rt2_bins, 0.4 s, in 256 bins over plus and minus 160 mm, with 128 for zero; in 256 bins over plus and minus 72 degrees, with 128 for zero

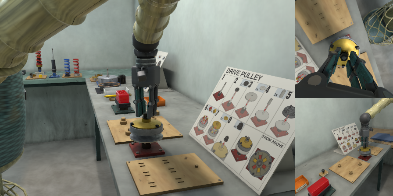R 540 -219 941, 0 -1 -100, -55 83 -1, 27. Camera 122 -948 1186, 49 84 -23, 87 -50 0

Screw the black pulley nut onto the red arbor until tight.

0 128 128 128 128 128 131 239
